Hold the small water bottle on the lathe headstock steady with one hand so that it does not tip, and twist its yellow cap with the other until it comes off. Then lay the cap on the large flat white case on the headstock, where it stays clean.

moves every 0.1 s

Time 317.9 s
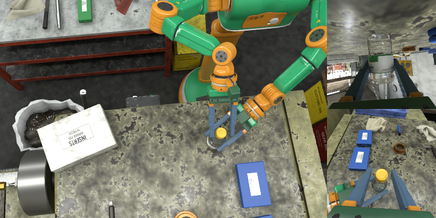C574 R541723295499564424400500501047e503690373 L538750297424537447557500418052e617706361

R499500501500532500500
R499500502500532500500
R499501503500532500500
R499500503500529500500
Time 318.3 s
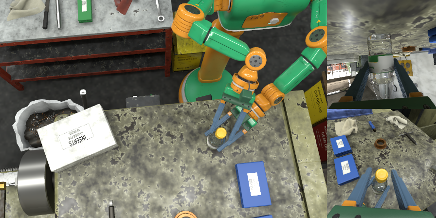C574 R541723295469564430408500540047e520684365 L538750297424537447557500418052e617706361

R500500503500524500500
R500501502500518500476
R501500502500509500500
R501500502
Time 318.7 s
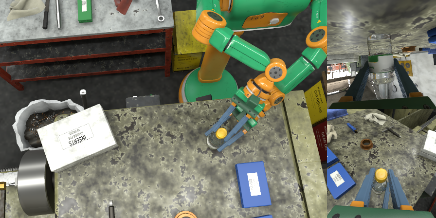C574 R540723296448564443426500567031e531684361 L538750297424537447558501418052e617706361

hold
R500500502500498500500
R501500501500494500500
R502500501500488500500
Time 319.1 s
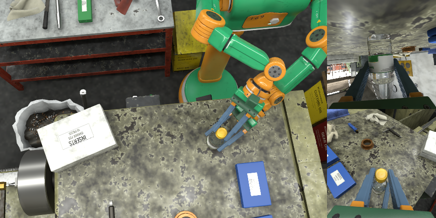C574 R540723296450564442424500565031e530684362 L538750297424537447558500418052e617706361

R501499501500483500500
R501499501500481499500
R501499501500481500500
R502499501500480500500
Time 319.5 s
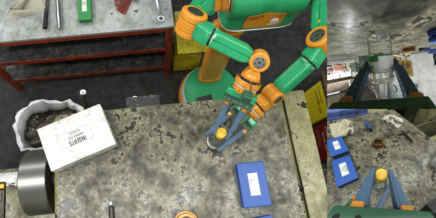C574 R540723295467564431410500543031e518684365 L538750297424538447557500418052e617705361

R503499501500480500500e474506511
R503499501500480500500
R502499501500480500500
R502499501500480500500
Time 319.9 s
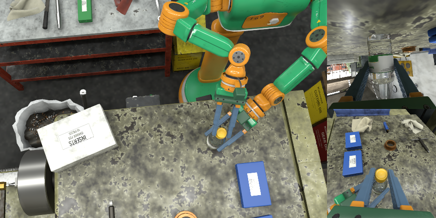C574 R541723295486564425402500518031e507688371 L538751297424538447557500418052e617705361

R502499502499480500500
R502499502499480500500
R502499502500481501500
R502499501500481501500
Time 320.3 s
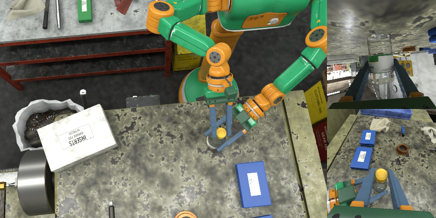C574 R541723295509564424401501489031e499694375 L537750297424538447557500418052e617705361

R503499502500480500500
R502499502499480500500
R502499502499480501500
R502499502500480501500
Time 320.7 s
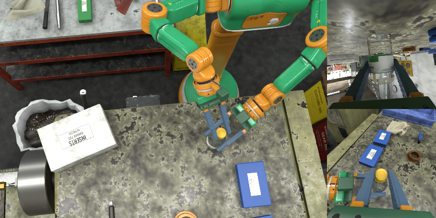C574 R542723295533564431410501457031e495699377 L537750297424538447557500418052e617705361

R503499502499480501500
R503499503499480501500
R502499503499480501500
R502499502499481501500
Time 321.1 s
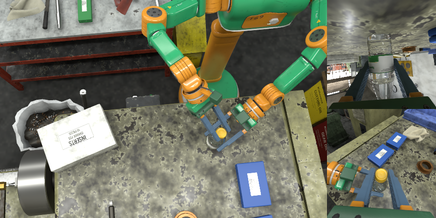C574 R542723296552564443426501433031e495701375 L537750297424538447557501418052e617705361

R502500502500483501500
R502500502499487501500
hold
hold
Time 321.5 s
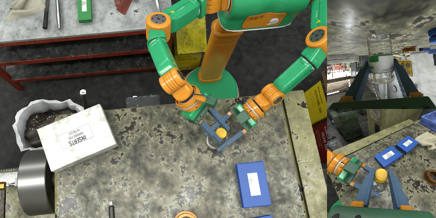C574 R543723296562564454440501420031e498702371 L537750297424537447558501418052e617705361

R501500502
hold
hold
R501499501500500501516
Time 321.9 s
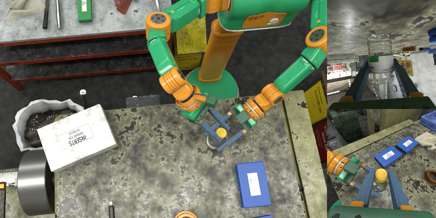C574 R543723296561564454440500420031e498702371 L537750297424537447557501418052e617705361

hold
R501500502
hold
R501500502500502500500e500497501
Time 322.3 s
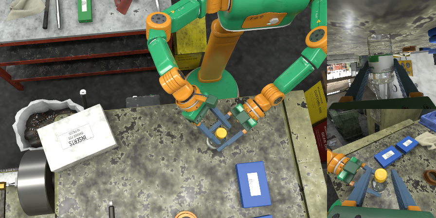C574 R543723296561564454440500420047e498701371 L537750297424537447557500418052e617705361

R501500501500508500500
R501500501500516500500
R500500501500524501500
R500499501500529501500
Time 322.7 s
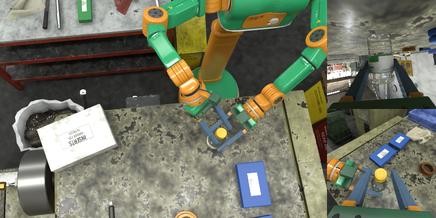C574 R542724295550565442424500435047e495700376 L538750297424537447557500418052e617706361

R500499501500531500500
R500499501501531499500
R500499501501532499500
R499499501500532500500
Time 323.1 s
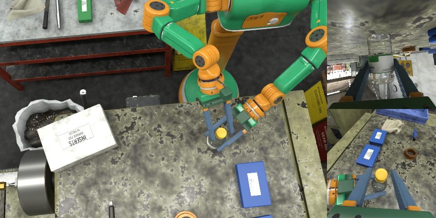C574 R542723295520565426403500474047e497694377 L538750297424537447557500418052e617706361

R499499501500532500500e525477487
R499499501500532500500
R499499501500532500500
R499500502500532500500
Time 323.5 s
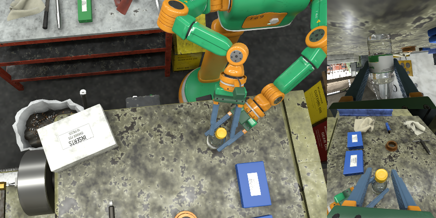C574 R541722295489564424401499514047e510685370 L538750297424537447557500418052e617706361

R499500502500531500500
R499500503500529500500
R500500503500525500500
R500500503500518500476
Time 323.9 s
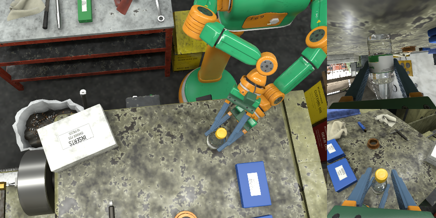C574 R540722295455564438419499558047e527683363 L538750297424537447557500418052e617706361

hold
R501500502499502500500
hold
R501500501500498500500
